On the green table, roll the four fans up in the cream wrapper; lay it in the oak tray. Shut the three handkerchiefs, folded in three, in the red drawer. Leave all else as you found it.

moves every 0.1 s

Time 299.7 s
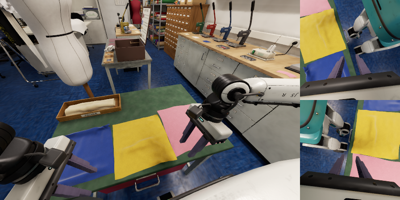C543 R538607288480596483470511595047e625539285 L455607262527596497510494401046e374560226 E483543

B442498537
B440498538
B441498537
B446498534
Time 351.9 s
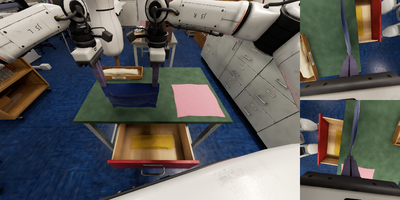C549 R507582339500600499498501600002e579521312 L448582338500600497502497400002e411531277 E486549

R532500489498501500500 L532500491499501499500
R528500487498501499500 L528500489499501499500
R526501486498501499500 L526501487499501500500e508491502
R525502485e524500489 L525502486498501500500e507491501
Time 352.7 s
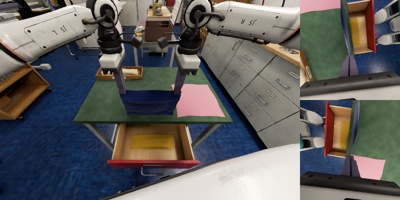C549 R531583328500600495500505600002e602523303 L472583328500600495500495400002e418529280 E486549

R511502491 L511502492499500500500
R506501495 L507501496
R502500499 L502500499
hold
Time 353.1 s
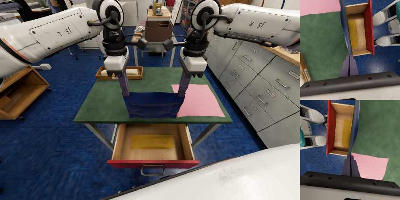C549 R535583325500600494500506600002e605524302 L476583325500600494499494400002e420529281 E486549

hold
hold
hold
hold
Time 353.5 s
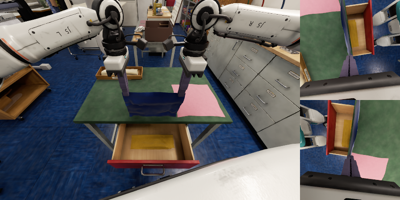C549 R535583325500600494500506600002e605524302 L476583325500600494499494400002e420529281 E486549

hold
hold
hold
hold
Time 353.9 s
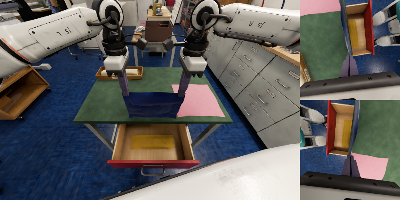C549 R535583325500600494500506600002e605524302 L476583325500600494499494400002e420529281 E486549

hold
hold
hold
hold
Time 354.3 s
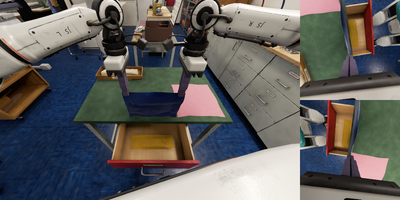C549 R535583325500600494500506600002e605524302 L476583325500600494499494400002e420529281 E486549

hold
R500502493 L500502493
R500505486 L500505486
R500506481500501500500 L500507481
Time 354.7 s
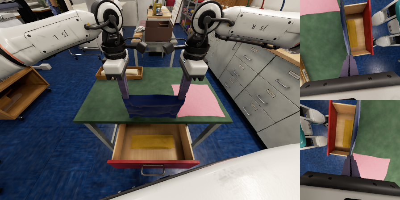C549 R535585322500600494500506600002e606524301 L476584322500600494499494400002e418529280 E486549

R500507479 L500507478
R500508477 L500508476
R499509476 L500509476
R499510478 L500510477
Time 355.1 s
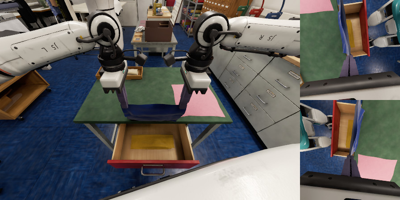C549 R535589311500600494501506600002e608525300 L476588311500600495499495400002e412531278 E486549

R500511480 L500511479
R500512482e505501497 L500513482
R500514484500500501500 L500515484500500500500
R499517485 L500517485
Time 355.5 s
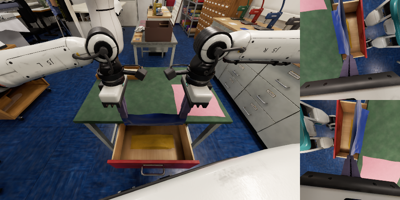C549 R535594303500600495501505600002e610526298 L476594303500600495500495400002e408534276 E486549

R500520485501500500500 L500520486501500500500
R500522486 L500522487
R500522488501500500500 L500523488501500500500
R500522490501500500500 L500522490
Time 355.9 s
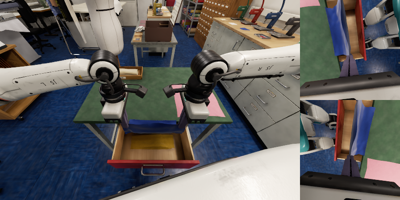C549 R535604297500600496501504600002e610530299 L476604298500600496500496400002e405539275 E486549

R499522493502500500500 L500521492501500500500
R499520496502500500500 L500519495502501500500
R500518497502500500500 L500518498502500500500
R500516498e498504502 L500517499502500500500
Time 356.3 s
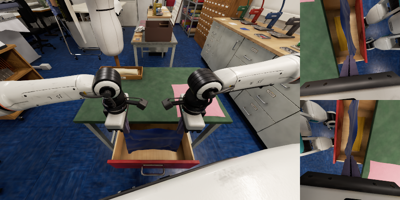C549 R535613295500600499501501600002e609534300 L476613296500600499500499400002e404543274 E486549

R500516499502500500500 L499516498502500500500
R500515499 L500515499502500499500
R500515499502500501500 L500515500502500500500
R500514500503500501500 L500515500503500500500
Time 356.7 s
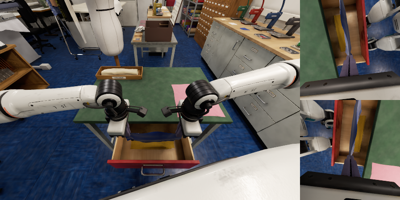C549 R535620295500600502501498600002e609537301 L476620295500600502499502400002e404547273 E486549

R500514500503500500500 L501514500503500500500
R500514502503500500500 L500513502503500500500
R500513505504500500500 L500513504504500500500
R500512508505500500500 L500513507505500500500
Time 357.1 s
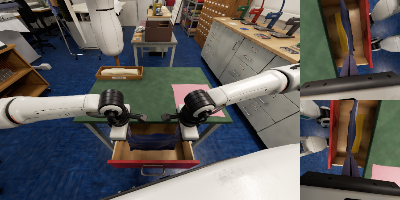C549 R535625296500600506501494600002e608540302 L476625296500600507499507400002e404550273 E486549

R500513509505500500500 L500512510505500500500
R500513511506500500500 L501513511506500499500
R501514513507500500500 L500514512507500499500
R501515514509500500500 L500515514509500500500
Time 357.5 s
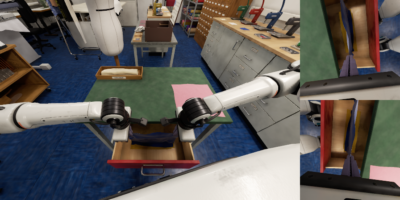C549 R535632302500599517501483599002e607543303 L476632302500598517500517402002e403553272 E486549

R500515515510500500500e492507504 L500515515510500500500
R500514515510500500500 L501514514509500500500e499517495
R500514513509500500500 L500514514509500500500e499525492
R501514512508500500500 L500514513509500500500e499525491
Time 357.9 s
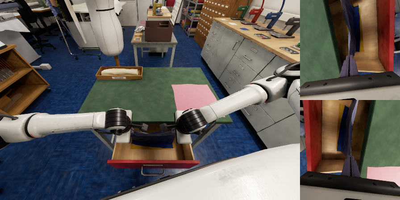C549 R535638307500596529501471596002e604547304 L476638307500596529499529404002e404561270 E486549

R500513511508500500500 L500513511509500500500e498523490
R500513510508500500500 L500513510508500500500e499520491
R500513510508500500500 L500513510508500500500e500519491
R500514509507500500500 L500514510507500500500e501518491
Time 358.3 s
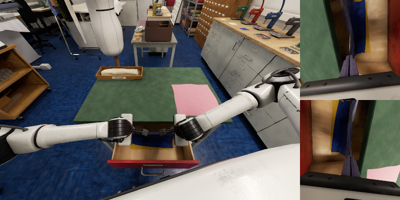C549 R535645312500591542501458591002e601552305 L476644313500591542499542409002e404570266 E486549

R500514509506500500500 L500515509507500500500e501517491
R501514509505500500500 L500514508505500499500e501513493
R501513508504500500500 L500513508504500499500e502511495
R500512508 L500512508e503510496
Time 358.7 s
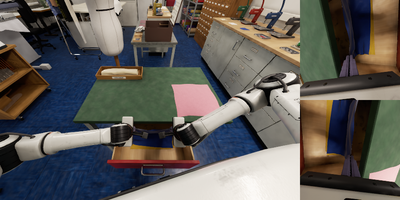C549 R535650316500588548501452588002e599557305 L476651317500588548500548412002e405576263 E486549

R500511507 L501511507e504510496
R500509506 L500509506e504510495
R500507504 L500507505e503509495
R500504502 Le502505497
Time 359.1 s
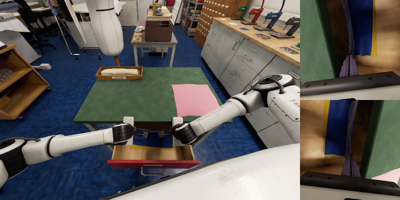C549 R535654318500588548501452588002e598558305 L476654319501588548500548412002e406580261 E486549

L500501501
R500500500
hold
hold
R500504499 L500504499
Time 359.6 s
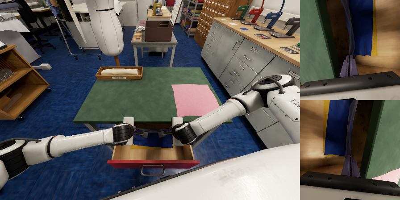C549 R535655319500588548501452588002e598559305 L476655319501588548500548412002e406581261 E486549

R500508499 L500508499
R500510498 L501510498
R500510498 L501509497
R500508496 L500507496
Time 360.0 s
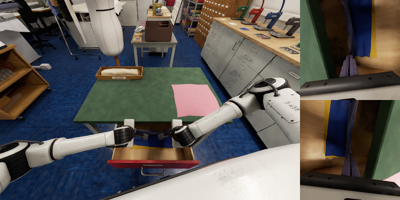C549 R535659318500588548501452588002e597561305 L476658318501588548500548412002e407583260 E486549

R500504494 L499505495
R500503492499500500500 L499504492499500500500
R499503490498500500500 L500503490498500501500
R499503488497500500500 L500503489497500501500
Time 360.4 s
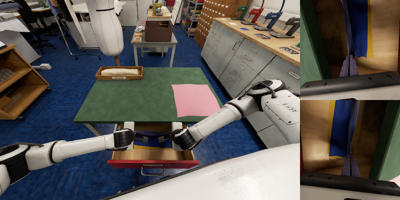C549 R535661314500589546501454589002e597563304 L476660314500589546499546411002e407584259 E486549

R500503487496500500500 L500503488496500500500
R500503487495500500500 L500504488495500500500
R500504487495500500500 L500504488494500500500
R500505488494500500500 L500505488494500500500e500497503
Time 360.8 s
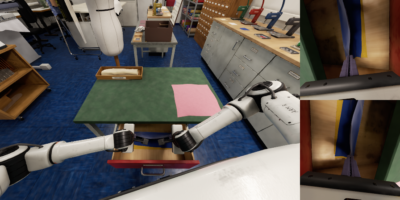C549 R535662308500592539501461592002e597564304 L476662309500592539499539408002e406584258 E486549

R499506489493500500500 L500505489493500500500
R499506491493500500500 L500506491493500500500
R500506491494500500500 L500506493494500500500
R500506492494500501500e499497501 L500506493494500500500
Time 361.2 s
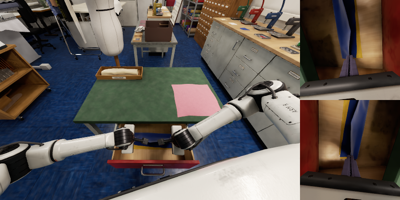C549 R535665304500595530501470595002e597563304 L476665305500595530499530405002e407584259 E486549

R500506493495500501500 L500506493495500500500
R500506494495500500500 L500507494495500500500
R500507494495500500500 L500507495495500500500
R500506495495500500500 L500506497495500500500
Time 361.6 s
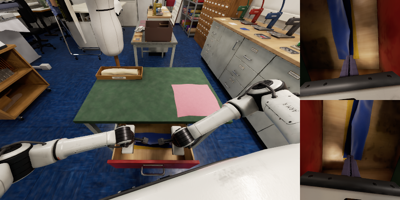C549 R535668301500597523501477597002e597563305 L476668303500597523499523403002e408584260 E486549

R500505496496500500500 L500505497496500500500
R500503499498500500500
hold
hold
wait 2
